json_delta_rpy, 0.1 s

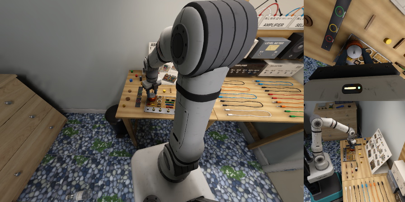R 458 17 56, -1 0 -100, 33 -94 0, 46. Base. Head -14 50. Camera -2 132 552, 62 -15 -77, -24 -97 0

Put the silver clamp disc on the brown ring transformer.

{"arm": {"grip": 0.51}}
